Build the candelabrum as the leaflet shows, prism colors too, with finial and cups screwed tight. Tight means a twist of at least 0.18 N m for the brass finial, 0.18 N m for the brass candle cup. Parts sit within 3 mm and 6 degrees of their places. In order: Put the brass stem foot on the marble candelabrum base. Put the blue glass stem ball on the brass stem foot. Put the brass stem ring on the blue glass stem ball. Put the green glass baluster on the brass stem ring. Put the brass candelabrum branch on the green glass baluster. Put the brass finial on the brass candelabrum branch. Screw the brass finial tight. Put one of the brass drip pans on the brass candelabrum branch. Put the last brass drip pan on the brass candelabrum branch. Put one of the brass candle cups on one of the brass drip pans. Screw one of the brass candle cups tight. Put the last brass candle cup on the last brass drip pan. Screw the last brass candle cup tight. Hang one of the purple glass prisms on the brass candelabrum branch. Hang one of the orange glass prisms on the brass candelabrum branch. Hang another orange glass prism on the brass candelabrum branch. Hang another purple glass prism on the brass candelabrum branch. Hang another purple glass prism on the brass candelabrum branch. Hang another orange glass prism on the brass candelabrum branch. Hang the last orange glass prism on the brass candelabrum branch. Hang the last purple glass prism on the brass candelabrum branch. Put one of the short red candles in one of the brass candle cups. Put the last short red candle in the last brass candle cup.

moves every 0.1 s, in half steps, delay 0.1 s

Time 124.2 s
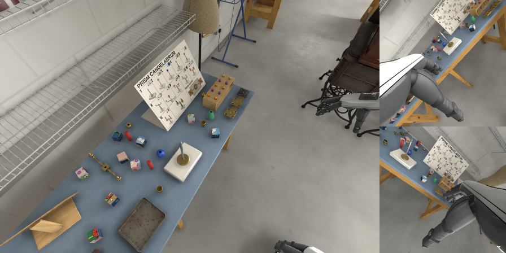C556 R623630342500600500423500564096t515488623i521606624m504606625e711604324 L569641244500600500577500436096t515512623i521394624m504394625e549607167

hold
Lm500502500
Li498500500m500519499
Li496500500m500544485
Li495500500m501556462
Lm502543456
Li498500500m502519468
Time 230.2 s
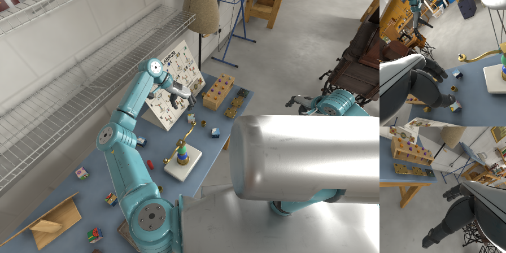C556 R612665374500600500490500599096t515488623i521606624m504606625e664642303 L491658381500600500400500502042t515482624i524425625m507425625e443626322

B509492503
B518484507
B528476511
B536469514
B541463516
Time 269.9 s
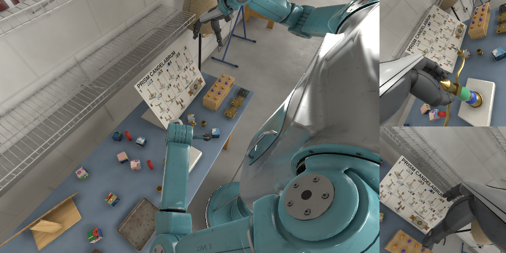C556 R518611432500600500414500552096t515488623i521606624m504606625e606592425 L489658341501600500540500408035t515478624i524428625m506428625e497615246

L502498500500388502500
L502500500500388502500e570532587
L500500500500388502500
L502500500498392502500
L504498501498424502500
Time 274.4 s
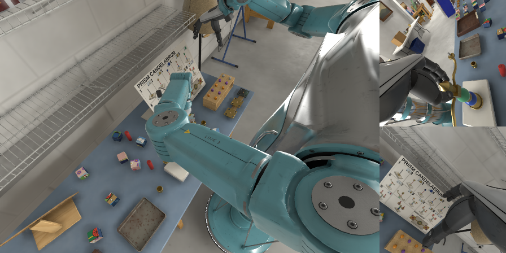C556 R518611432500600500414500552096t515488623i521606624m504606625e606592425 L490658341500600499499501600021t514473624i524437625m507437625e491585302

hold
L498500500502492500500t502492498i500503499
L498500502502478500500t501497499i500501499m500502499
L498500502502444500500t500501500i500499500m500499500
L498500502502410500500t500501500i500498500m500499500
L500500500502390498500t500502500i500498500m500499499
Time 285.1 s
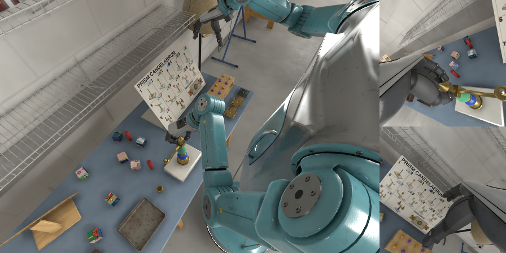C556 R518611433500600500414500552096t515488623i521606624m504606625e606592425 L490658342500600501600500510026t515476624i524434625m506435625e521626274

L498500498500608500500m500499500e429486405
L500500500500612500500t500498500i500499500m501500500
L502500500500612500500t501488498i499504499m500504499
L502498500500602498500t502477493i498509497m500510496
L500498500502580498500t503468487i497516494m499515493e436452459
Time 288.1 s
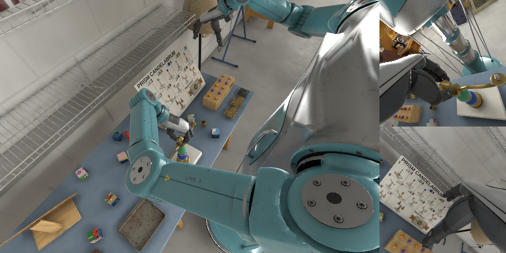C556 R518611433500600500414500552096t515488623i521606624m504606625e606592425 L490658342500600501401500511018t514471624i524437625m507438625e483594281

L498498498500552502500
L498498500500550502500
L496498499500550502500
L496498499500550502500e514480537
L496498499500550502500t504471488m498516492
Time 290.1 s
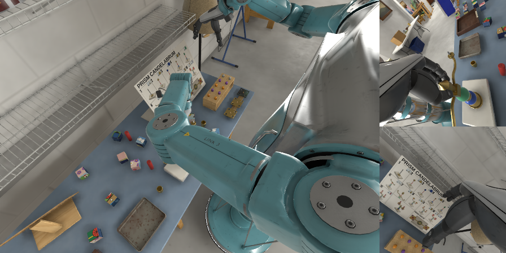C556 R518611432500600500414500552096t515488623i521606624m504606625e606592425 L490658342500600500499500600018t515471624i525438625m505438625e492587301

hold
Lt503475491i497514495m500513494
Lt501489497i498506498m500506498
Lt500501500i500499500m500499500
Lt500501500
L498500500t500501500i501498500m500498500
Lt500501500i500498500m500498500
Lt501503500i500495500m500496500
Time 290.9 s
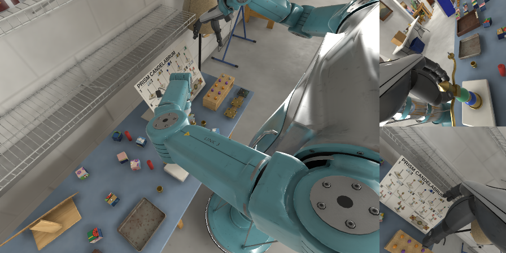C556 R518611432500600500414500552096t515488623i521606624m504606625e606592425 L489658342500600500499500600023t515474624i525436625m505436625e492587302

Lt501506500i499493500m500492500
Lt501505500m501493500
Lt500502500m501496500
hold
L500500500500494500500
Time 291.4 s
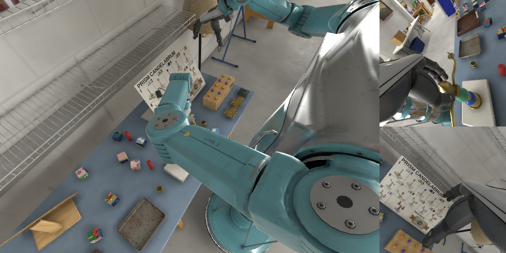C556 R518611432500600500414500552096t515488623i521606624m504606625e606592425 L489658342500600500498500600036t515479624i524429625m506428625e492587302

L500500500500486500500
L500500500500456500500e500498502
L500500500500420500500
L498498500500398500500
L498500498500394500500
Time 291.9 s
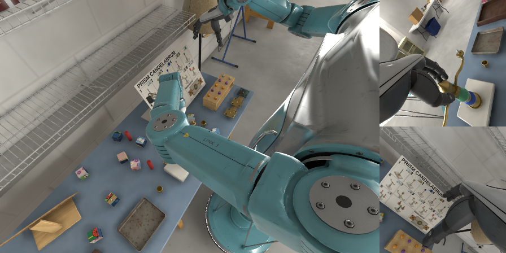C556 R518611433500600500414500552096t515488623i521606624m504606625e606592425 L489658342500600500458500591035t515479624i524428625m506428625e492587302

L498500498502394500500
L498500500502392500500
L498500500500392498500e461522416
L498500500500392498500
L498500498500392500500
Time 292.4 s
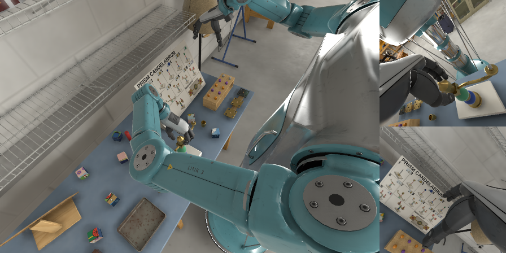C556 R518611432500600500414500552096t515488623i521606624m504606625e606592425 L489658341500600500401500516035t515479624i524428625m506428625e485592287

L500500498502392500500
L500500500502394498500
L500500500502394498500e497516398
L500500500502394500500
L502500498502398500500
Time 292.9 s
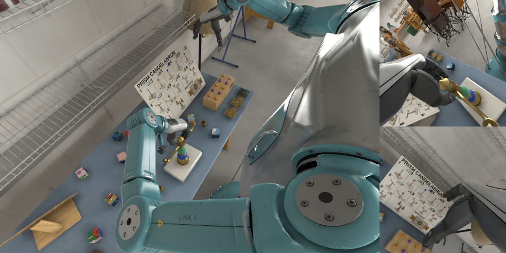C556 R518611432500600500414500552096t515488623i521606624m504606625e606592425 L488658341500600499431499427035t515479624i524428625m506428625e481599260

L504498501504428499500e519522448
L502498500504468499500
L500500500500492500500
hold
hold
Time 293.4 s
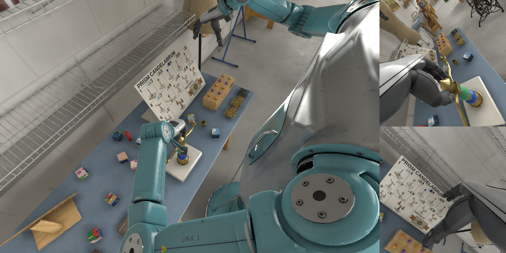C556 R518611432500600500414500552096t515488623i521606624m504606625e606592425 L489658341500600500468500405035t515479624i524428625m506428625e484602248

L504500501t500496500i500504500m500504500
L508502501t500495500i500505500m500505500
Lt500495500i500505500m500505500
L502500500500504500500t500496500i500505500m500505500
L500498500500520500500t500496500i500505500m500505500
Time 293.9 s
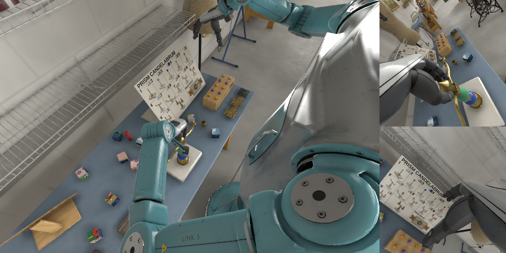C556 R518611432500600500414500552096t515488623i521606624m504606625e606592425 L490658341500600500467500405026t515474624i524433625m506433625e484602249

L500500500500540500500t500496500i500505500m500505500
L500500500500550500500t500495499i499503499m500503499
L500500500500552500500t501483495i498508497m500508496
L500500498500550500500t502471489i497514495m499513494
L500500500500550500500t503469487i498516494m499514493
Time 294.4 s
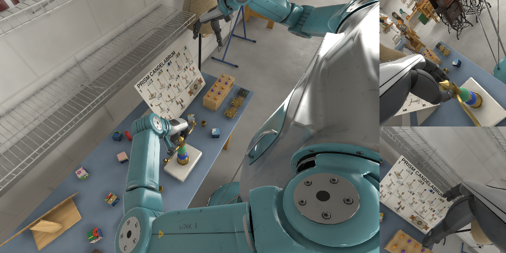C556 R518611433500600500414500552096t515488623i521606624m504606625e606592425 L490658342500600500435500424020t516471624i524436625m506436625e482600255

L500500500500552500500t503469487i498517494m499516493
L500500500500552500500
L502498500500552502500t502470487
L502500500500550502500
L502500500500550500500
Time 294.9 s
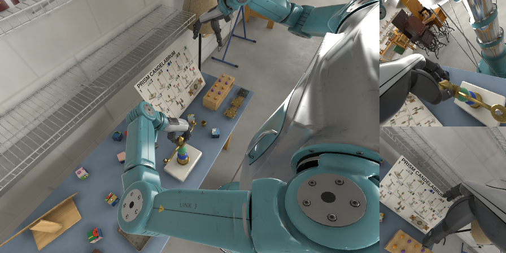C556 R518611433500600500414500552096t515488623i521606624m504606625e606592425 L490658341500600501408500461018t516470624i525437625m505437625e481598266

L502500500500552500500
L502500500500552502500
L502500500498550502500
L500500500498550502500
L500500500500552502500
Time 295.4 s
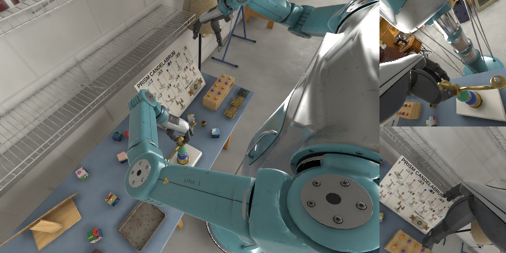C556 R518611432500600500414500552096t515488623i521606624m504606625e606592425 L490658342500600500400500506018t516470624i525437625m505437625e483595280

L502500498500552502500
L502500498500550500500
L500500500500550500500
L500500500500552502500
L502500498500552502500
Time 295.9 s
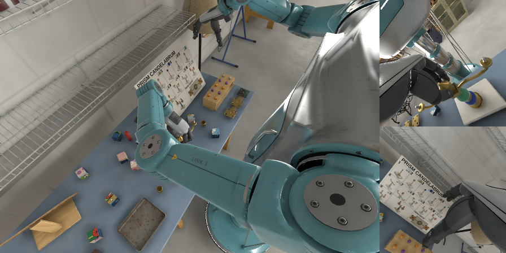C556 R518611433500600500414500552096t515488623i521606624m504606625e606592425 L490658342500600501414500551018t516470624i525438625m505438625e487591292

L502500498500552502500e511484530
L500500498500550500500
L500500498500550500500
L500500498500552502500
L500500498500552502500
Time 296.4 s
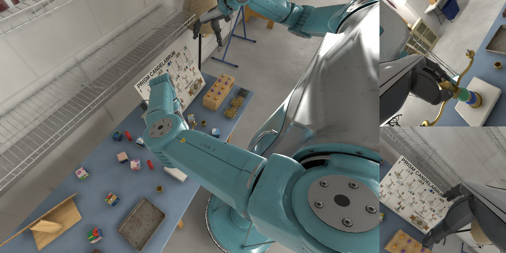C556 R518611433500600500414500552096t515488623i521606624m504606625e606592425 L490658342500600501446500584018t516471624i525438625m505438625e491588299

L500500498500550500500t501468487m501514494
L500500498500550500500
L500500498500552502500
L500500498500548502500
L500500498500530500500
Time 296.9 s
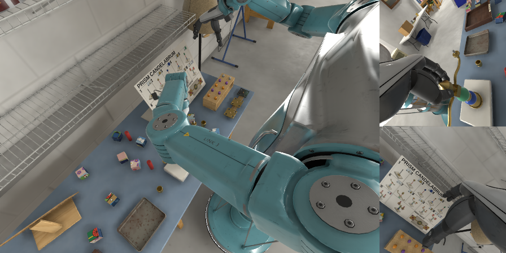C556 R518611433500600500414500552096t515488623i521606624m504606625e606592425 L490658342500600500489500599018t517471624i525438625m506438625e492587301

L498500498500512500500
Lt498468486m500513494
hold
hold
Lt499483495i498508498m499507497
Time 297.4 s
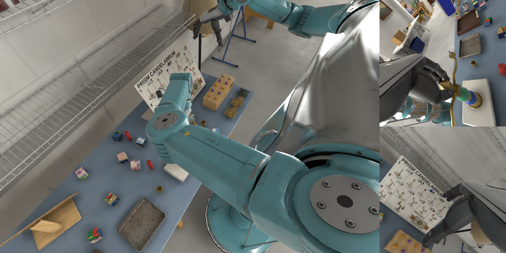C556 R518611433500600500414500552096t515488623i521606624m504606625e606592425 L490658342500600500498500600018t517471624i525438625m507438625e492586301

Lt501500500i499500500m499500500
Lt500501500i500499500m500499500
Lt500501500i500498500m500498500
Lt500501500i500498500m500498500
Lt500501500i500497500m500497500
L500500500t499506500i500493500m500492500
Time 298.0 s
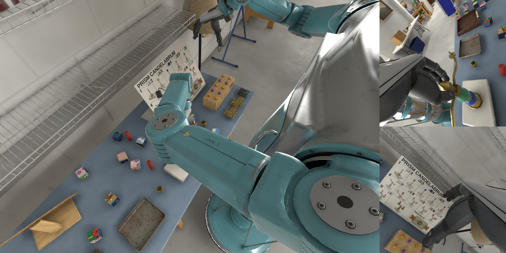C556 R518611432500600500414500552096t515488623i521606624m504606625e606592425 L490658341500600500498500600024t518474625i525435625m506436625e491586301

Lt498506500
Lt498504500m500495500
Lt498500500i499498500
L500500500500498500500t499499500
L500500500500492500500
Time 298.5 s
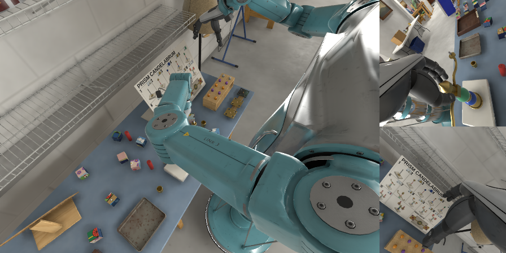C556 R518611432500600500414500552096t515488623i521606624m504606625e606592425 L490658341500600500498500600036t515479625i524428625m506428625e491586301

L500500500500466500500
L500500500500430500500
L498500500500402500500
L498500500500394500500e482508475
L498502500500392498500
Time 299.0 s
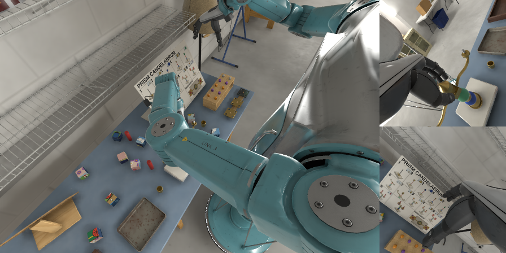C556 R518611433500600500414500552096t515488623i521606624m504606625e606592425 L490658341499600500446500584035t515479625i524428625m506428625e492588300

L498500500500392498500
L498500500502392500500
L500500498502394500500e463526405
L500500498500394500500
L500500500500392498500
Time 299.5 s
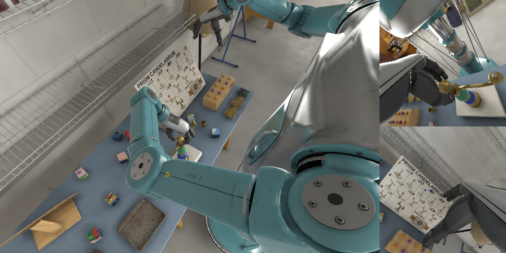C556 R518611432500600500414500552096t515488623i521606624m504606625e606592425 L489658341499600500400499503035t515479625i524428625m506428625e483594283

L498500500502392498500
L498500500502392500500
L500500498502394500500
L502500500502396500500
L502498500504416501500e508510439
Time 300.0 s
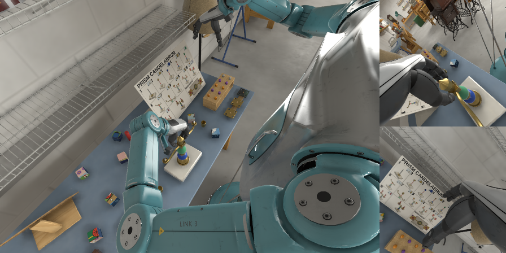C556 R518611432500600500414500552096t515488623i521606624m504606625e606592424 L489658341500600499442499419035t515479625i524428625m506428625e482600256

L504496503504456499500
hold
hold
hold
hold
hold
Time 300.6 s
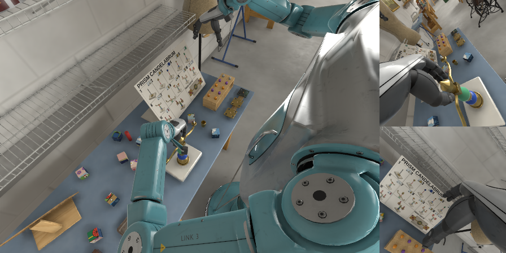C556 R518611432500600500414500552096t515488623i521606624m504606625e606592425 L489658341500600501467501405035t515479625i524428625m506428625e483602249

L502502498t500494500i500505500m500505500
hold
L502500498
L502500498500504502500t500495500i500505500m500505500
L500500500500520502500t500495500i500505500m500505500
L500500500500538500500i501500500m501500500
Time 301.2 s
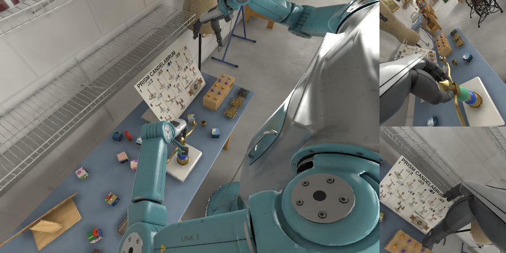C556 R518611432500600500414500552096t515488623i521606624m504606625e606592425 L490658341500600501466500406024t515472625i524433625m506433625e483602248

L500500500500550500500t500495499i500503499m500503499
L500500498500552500500t501483494i498509497m500508496
L500500500500552500500t502472489i497516495m499515494
L500500500498552500500t502469486i497518494m500517492
L500498500498552500500
